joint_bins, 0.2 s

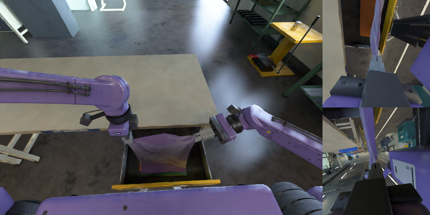R joints 133 99 30 136 -10 -71 111, 290 -143 1040, -21 94 -26, -98 -21 2, 2. L joints 149 34 51 133 -19 -79 0, 293 105 1053, -17 0 -98, -98 1 17, 2. Torso joints 769. Base. Head -3 54. Camera 123 -4 1475, 58 -3 -81, -5 -100 0

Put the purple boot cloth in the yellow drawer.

128 114 115 120 135 146 104 0 119 126 123 126 109 139 126 0 129 128 128 128 128 128
